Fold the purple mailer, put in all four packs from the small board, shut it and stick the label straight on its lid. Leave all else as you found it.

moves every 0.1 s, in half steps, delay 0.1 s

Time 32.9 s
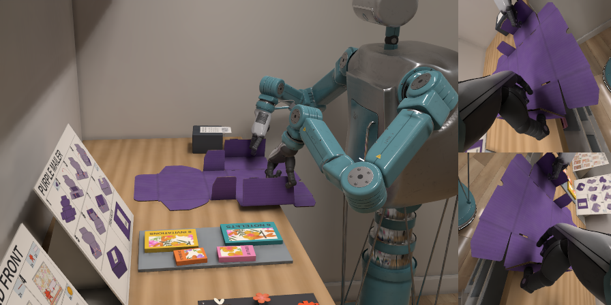C519 R526641679487596526466521408033t515514609i515580610m506544574e581612740 L537641596496596471558479421033t516486609i515420610m506456574e579612528

R465494484476502498500 L458494474524504504500
R465494484476504498500t500501500 L458494474524502504500
R466494482476504498500 L458494474524502502500t500499499
R465494484478504498500 L458494474522502502500
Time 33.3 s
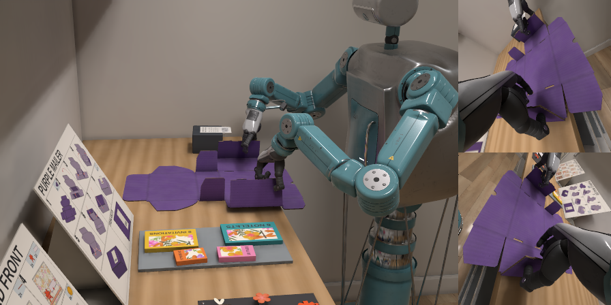C519 R518640675490599509465505407032t516514609i515580610m506544574e580615737 L528640591493599489556495417032t516486609i515420610m506456574e585611521

R467496491480502498500t499500500 L461496472522502504500
R478502516486502499500 L478502460t499500500
R488508543 L497508447506500501500
R494518556496500502500 L506518444506500501500
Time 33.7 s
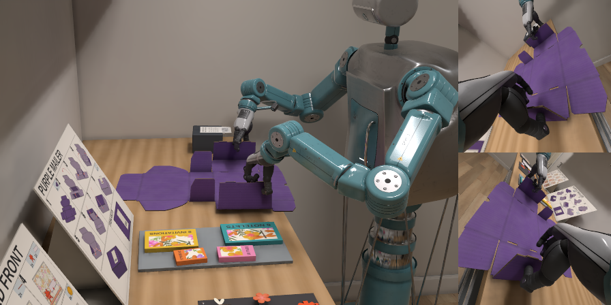C519 R512639674492600495463492407033t516514609i515580610m506544574e579617735 L521639585491600503555508417032t516485608i515420610m506456574e589609516

R494526556492500499500 L506526444508500501500
R495522552486500499500 L505522448514500501500
R501512544482500498500 L512512457520500502500
R539506530486500499500 L544506478514500501500
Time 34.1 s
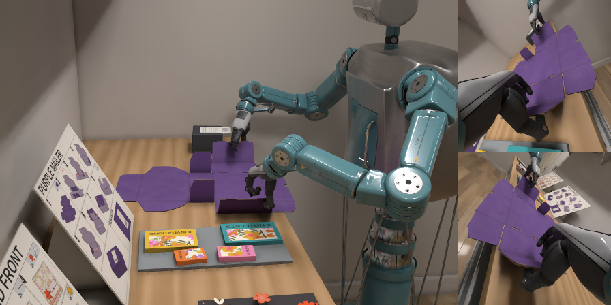C519 R511643685492599488463486408033t515514609i515580610m506544574e585615739 L522643574490599510554514417032t515486608i515420610m506456574e598608510

R577506514e578504520 L578506502e562480464
R589508491498500502500 L584508529504500502500
R578514468496500502500 L569512549506500503500
R550520439490500503500 L539518570508500505500
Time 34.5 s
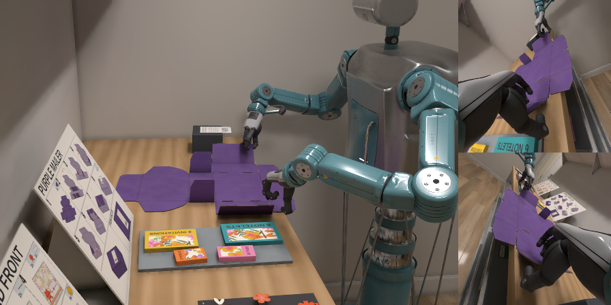C519 R524645688492598481463479409033t515514609i515580610m506544574e599616742 L535645574488598517554521419032t515486608i515420610m506456574e610605504

R528522422487500505500 L514522580510500505500
R512514445 L500514556508500505500
hold
hold
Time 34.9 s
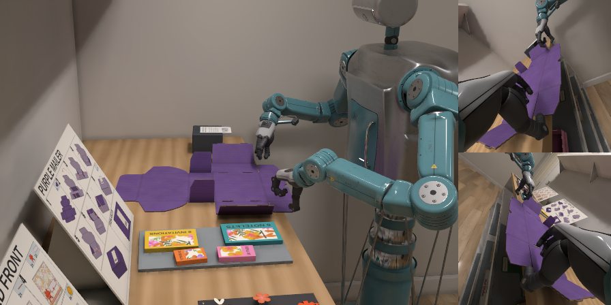C519 R531648675489596475464473411033t515514609i515580610m506544574e606621738 L540648588485596522554527420032t515486608i515420610m506456574e611612508

hold
L500502500
hold
L500500500
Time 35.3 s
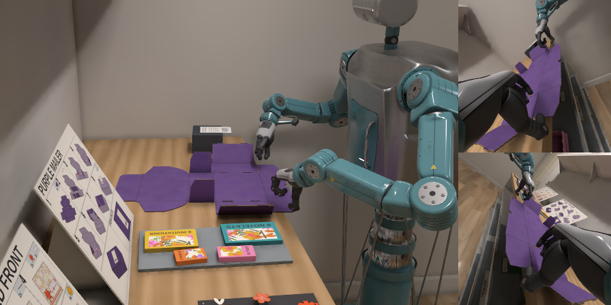C519 R531648675489596475464473411033t515514609i515580610m506544574e606621738 L540648588485596523554527420032t515486608i515420610m506456574e611613509

R500502502
hold
hold
hold
R512516499496504502500 L500518500504504502500
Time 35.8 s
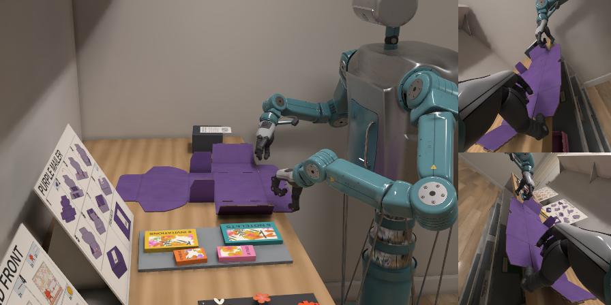C519 R531649675489596475464473411033t515514609i515580610m506544574e606621738 L540648588485596523553527420032t515486608i515420610m506456574e611613509

R522532500494506501500 L500536500506506503500
R518534498494506501500 L502538500506504503500
R507526493496502502500 L501528506504502502500
R502516484 L498516516
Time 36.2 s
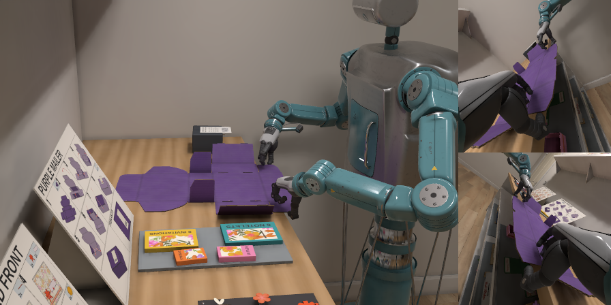C519 R534654674487595471461469413033t515514609i515580610m506544574e612623736 L540655588484595527551531420032t515486608i515420610m506456574e613613509

R500504478 L498504522
R500498476504500496500 L498498524494500497500
R500496476513500495500 L498496524487500493500
R500492484523500494500 L498492516479500490500
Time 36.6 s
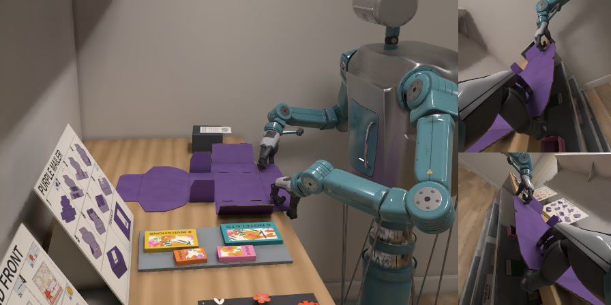C519 R535655670489596474461471413033t515514609i515580610m506544574e612624734 L540656593485596524551529419032t515486608i515420610m506456574e611616512

R501490492529500493500 L499490508473500491500t500501501
R500488496534500497500 L499488506467500493500
R500488496536500502500 L500488504462500494500i500500499
R501488494536500502500 L499488506462500496500
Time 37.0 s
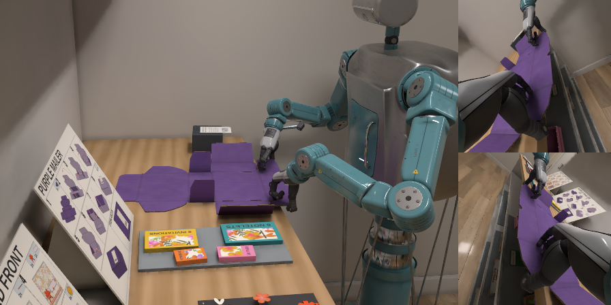C519 R535654669491600496460493409033t515514609i515580610m506544574e603624735 L540654594491600503552507415033t515487609i515420610m506456574e603618517

R501490492538500502500e446510476 L499490506462500498500t501500500
R501490492538500502500t500499500 L499490508462500498500
R501490492536500502500 L499492508462500496500t501499499
R499490492536500502500 L499492510462500496500
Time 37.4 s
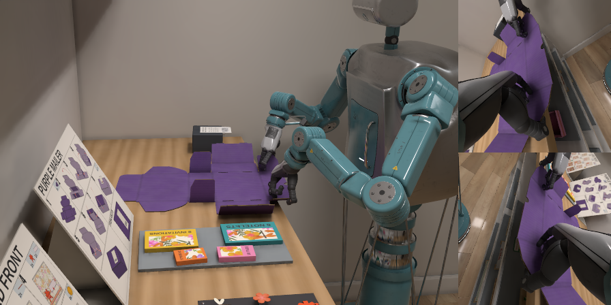C519 R535651669490597523460517410033t515514609i515580610m506544574e592625731 L540651594493597475552483416033t515487609i515420609m506456574e591619524

R499492490538500502500 L499492510462500498500
R501492488538500502500 L499492510462500498500i500500501
R501490486534500503500t500501500 L499490514466500499500
R500482478514504505500 L498482522488496503500
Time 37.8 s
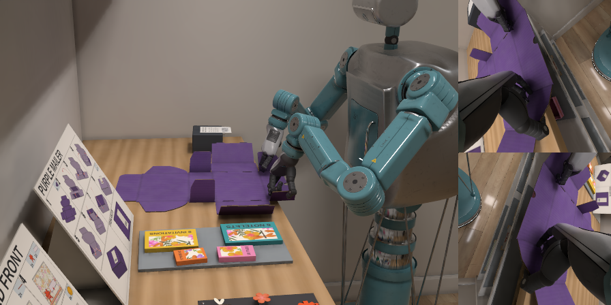C519 R535649667488587549459540418034t515513609i515580610m506544574e579627722 L539649595494586450551459424033t516486609i515420609m506456574e579617535

R499472470491510507500 L497474530507492507500
R500472464479512508500 L494472536517488510500
R500478462477514508500 L492476539521486512500
R498484460479514510500 L492484541521486514500
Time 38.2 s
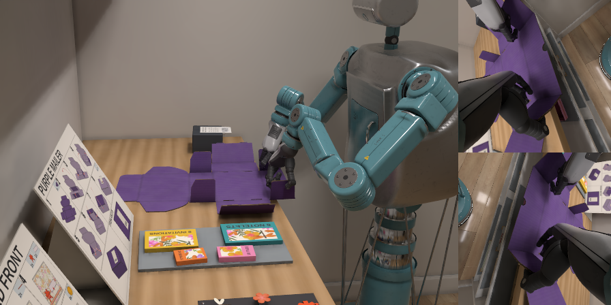C519 R535644661487589544452533419033t515514609i515580610m506544574e575628716 L538644602493588453559466426033t516486609i515420610m506456574e575617542

R496490457481514512500 L492490541519486514500
R496496457482514514500t501501499 L492496541516484516500
R496502459482516516500 L490502539514484518500
R496510463484518516500 L490510535514484520500
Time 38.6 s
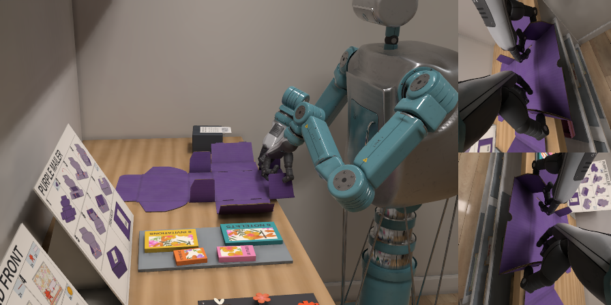C519 R534642651482593533440517421033t515514609i515580610m506544574e577632711 L536643611488593465570483430033t516486608i515420610m506456574e576620546

R495514467482518514500 L491516531514482518500
R495522473479518512500 L493522525519480514500t500500501
R494526479475520509500 L492526519523480512500
R496528483475520508500 L494528516525480513500
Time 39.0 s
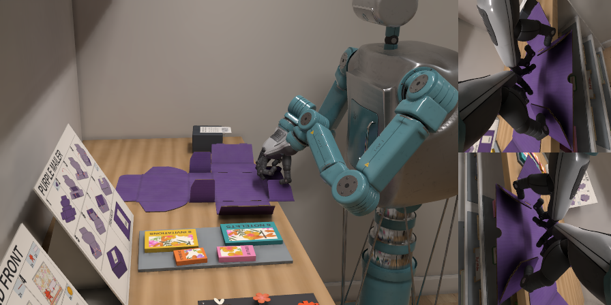C519 R532646645477595523429500430031t516514608i515579610m506544574e584635708 L534646617481595474580500440032t516486609i515422610m506456574e580624549

R497526488477520508500i500502499 L495526514523480510500
R497522492479518506500t500500501 L495522510521482508500i500497500
R496518496481516504500 L498516504517484508500
R498510500488510503500t500499501 L498510498512490505500i500498499
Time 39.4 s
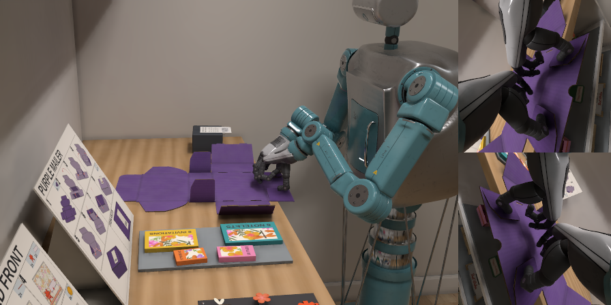C519 R531651642476596510419485443032t516514608i515580609m506544574e594637709 L533651620477597487588515454033t515486609i515420610m506456574e587630549

R498502504492502501500 L498506498508498501500t501500500i500500499
R497484510486494499500 L499486492514506499500i500501500
R498462516478490498500 L500464484522512500500t502500500e507486448
R502448518472486497500 L502450480526514503500e508482441
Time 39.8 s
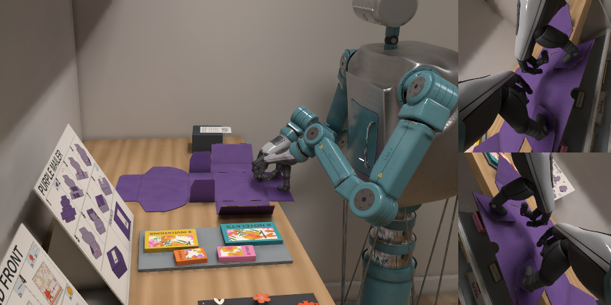C519 R531649643476597500419480445033t516514609i515580609m506544574e598637712 L533649619477597497588520456033t515486609i515420609m506456574e591631546

R500446520474484495500 L502446480526514501500e506478442
R489440525486478495500 L492440475516520498500
R481438524496474496500 L483436468505524494500
R489458509500478496500 L482452464501508490500
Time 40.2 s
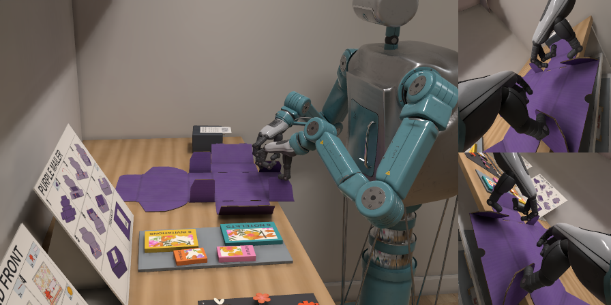C519 R530636647480596483427474437033t516514609i515580609m506544574e593630724 L532637615478596514581526448033t516486609i515420610m506456574e590625534

R501486492500486498500 L484474464503488488500
R508504481500492500500 L485488466505476488500
R508510477500496502500 L487496471505472488500
R506506484 L492500481505482492500
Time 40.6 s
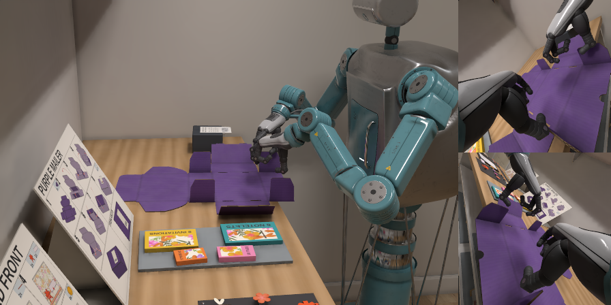C519 R530634645483597481433475430033t516514609i515580609m506544574e587627727 L529631607485598515588521456033t516486609i516420610m506456574e587620530

R503502494 L497500494
L500500500500498500500
hold
L500500500
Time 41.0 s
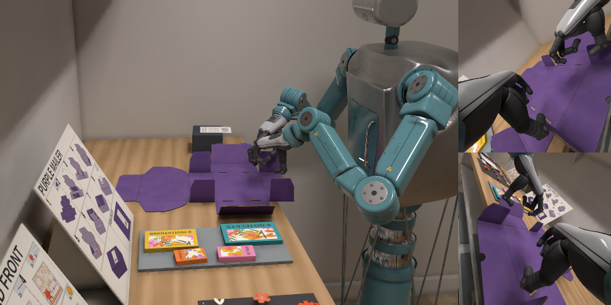C519 R531634644482597481433474430033t516514609i515580609m506544574e587628725 L528631606486598516590519462033t516486609i516420610m506456574e587621530

R500502498 L498500498500498500500
R505506490500498500500 L493498487503488494500
R508510481498496500500 L489498475505476490500
R511512475498496500500 L487498469505470488500
R511512475500496502500 L487498469505470488500
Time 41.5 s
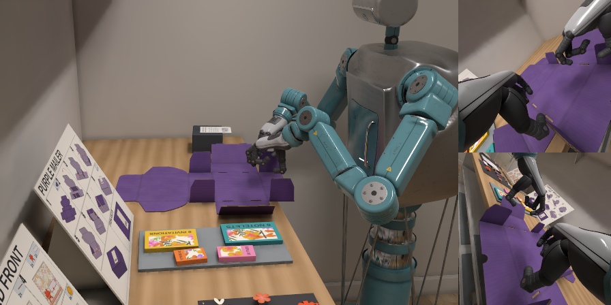C519 R532635642483597480434474429033t516514609i515580609m506544574e587629724 L527631603488598517594517470033t516486609i516420610m506456574e587621530

R511512475500496502500 L487496469505470488500
R509512475498496502500 L487496469505470488500
R511512473498496500500 L487498469505470488500
R510510477500496500500 L487498471505472488500
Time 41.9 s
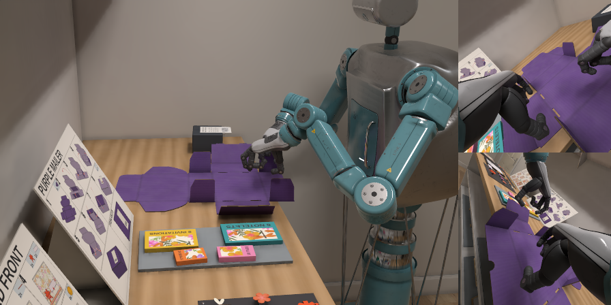C519 R534638636482596479437473428033t516514609i515580609m506544574e588631720 L524630596493598519599509493033t516486609i516420610m506456574e587621532

R505506486 L492498483503482492500
L497498494
hold
hold
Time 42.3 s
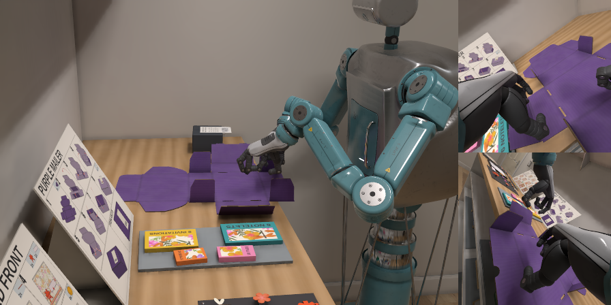C519 R535639633482596479438473427033t516514609i515580609m506544574e588633718 L523630592496598521600503507033t516486609i516420610m506456574e586621533

Lt499500500
Lt500502504i500497505m500500504
Lt503508511i501489513m499495523
Lt500517514i502480514m498472544
Lt497522510i504481509m498448544
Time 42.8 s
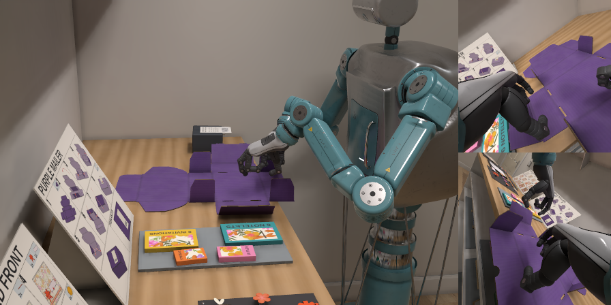C519 R535639633482596479438473427033t516514609i515580609m506544574e588632718 L523630592496598520600503507042t517491616i516412619m506456588e586621533

Lt499517504i505486502m499448528
Lt501510500m500461508
Lt500504500m500481501
Lt499502500
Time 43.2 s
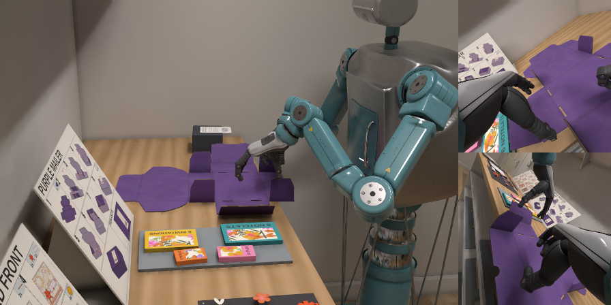C519 R535639633482596479438473427033t516514609i515580609m506544574e589632718 L523630592496598520600503507096t516511623i521394624m504399626e586621533

hold
R505502494498500500500 L498506500
R521514476494500497500 L482530500e506502497
R541526454492500495500 L468558501e512508499
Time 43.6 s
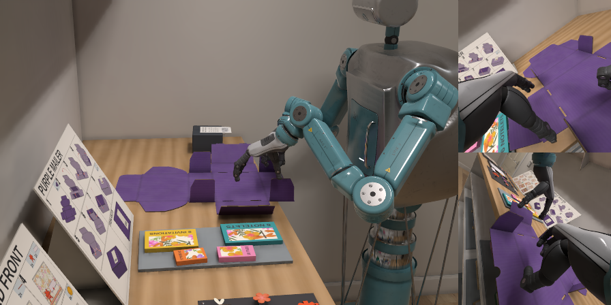C519 R536640632483596478438472427033t516514609i515580609m506544574e589633718 L522631593495598520600503507096t515512623i521394624m504394626e586621533

R548530445491498493500 L460572500502498502500e516514506
R548532445491498493500 L462572500
R534538461492500495500 L472558499
R518542480494500499500 L486544499
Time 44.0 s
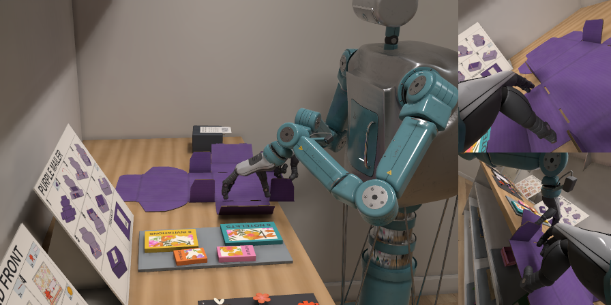C519 R546647620488595472437470428033t516514609i515580609m506544574e597637711 L514646593495598521600503507096t515512623i521394624m504394626e588624534

R507544493 L494532499
R502542500498500502500 L498524502
R500526500 L502518500m500499500
hold
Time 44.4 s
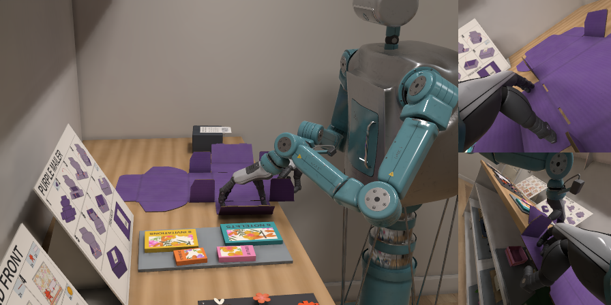C519 R548656619487594469437468429033t516514609i515580609m506544574e603638711 L513650592493598521600506508096t515513623i521394624m504395625e590625534

L502516500m500498500
hold
Lm500497500
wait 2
R496500500 Lt500499500
Lm500496500
hold
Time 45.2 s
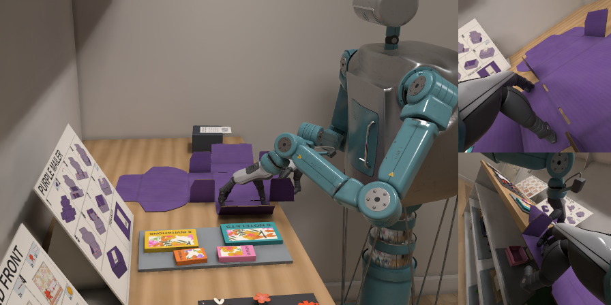C519 R547656619487594469437468429033t516514609i515580609m506544574e603638711 L512650592493598521600505508096t515513623i521394624m504395625e590625534

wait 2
Lm499497501
Lt501498501
hold
Lt501498500
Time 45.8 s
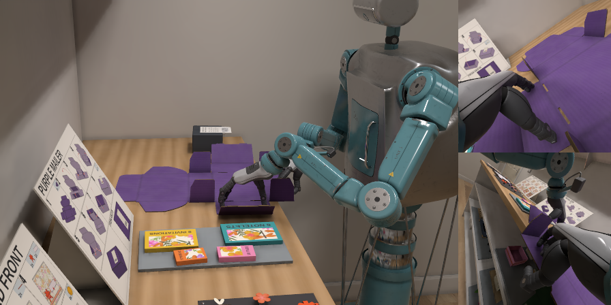C519 R547656619487594469437468429033t516514609i515580609m506544574e603638711 L513650592493598521600505507096t515513623i521394624m504393626e590625534

R494500499 Lm499498500
R482500498
R470500497502502498500
R466494497509504491500 Lt501496501
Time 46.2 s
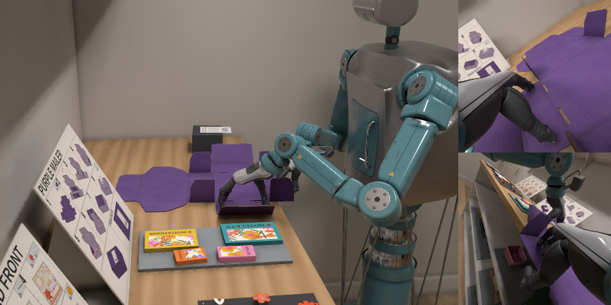C519 R545656618487594469437468429033t516514609i515580609m506544574e602638711 L513650592493598521600505507096t515513622i521394624m504392625e590625534

R472488497514504481500 Lt501495502m499500500
R480484498517506474500 Lt502494502
R488484499517506472500t499501499 Lt501494501
R490484499515508469500 Lm500501500
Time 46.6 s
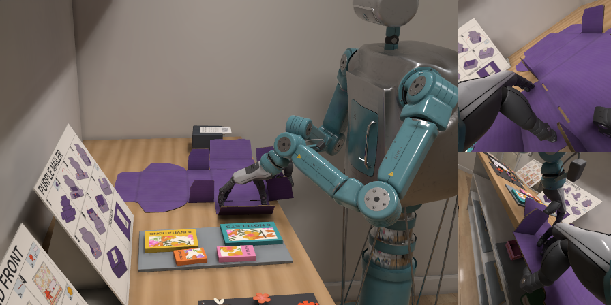C519 R541654618500598479431485429034t516513609i515580609m506544574e592638704 L513650592494598521600505507096t516512623i521394624m504391625e590625534

R488484499515510469500 Lt500496500m500502500
R486486501515510467500 Lt500496501m500503501
R486488501515512467500t499502499i500499501e443484468 Lt500496501m500504501
R486490503515514469500t499502499e438476480 Lt499496501m500505502
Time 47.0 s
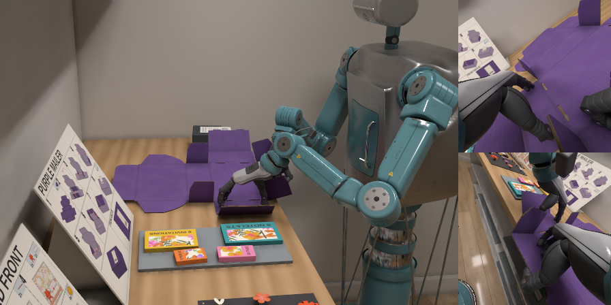C519 R540650619521597489425508434034t516513609i516580609m506544574e582637695 L513650592494598521600504507096t517511622i521394624m504390624e590625534

R481488504515514471500e437472486 Lm500506502
R476484504513516475500t499502499i499499501e441472488 Lt498495501
R470480503508518483500t499502499e448472495 Lm501507501
R466478503502518496500e459476506
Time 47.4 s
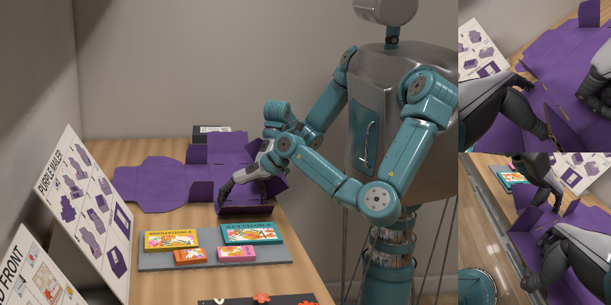C519 R537647619537593494422528444033t515513609i515579610m506544574e570632692 L512650592494598521600505508096t518511623i521394624m503390625e590625534

R464480502499514506500t499502499e475484508 Lt496496501m501508501
R464482500497512514500e489492507 Lt496496501
R466484501494510518500 Lm500507502
R478492500497506512500 Lt495496501m500507502
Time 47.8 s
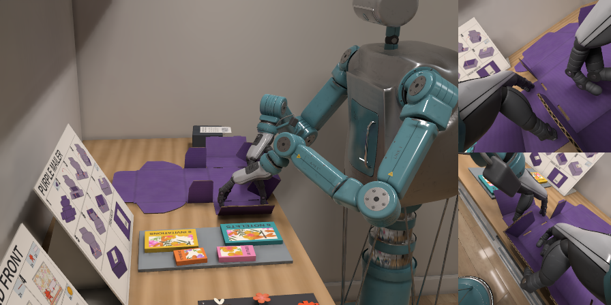C519 R530643620531594489415522452032t515514609i515579610m506544574e565629693 L512650593494598521600504508096t517510623i521394624m504393625e590625535

R490498499
Lt495496500
Ri500501500 Lt494496500
Lm500507501
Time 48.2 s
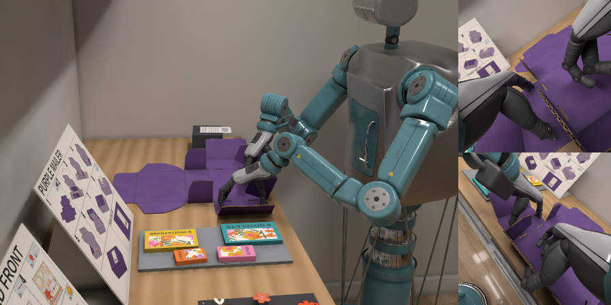C519 R528643620528595487414519453032t515514609i515579610m506544574e565629693 L512650593494598521600505508096t517511623i521394624m504393625e590625535

hold
Rt500502500
Lm500507501
Lt494495500
Rt501502499
Lt493495501
hold
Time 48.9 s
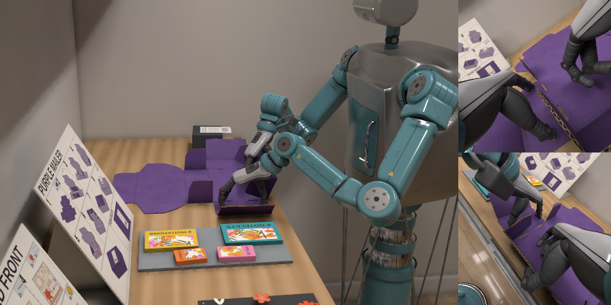C519 R528643620528595487414519453033t515514609i515580610m506544574e565629693 L513650593494598521600505508096t516510622i521394624m504394625e590625535

L502518498498500498500
hold
Lm500506502
L504518496t494496500
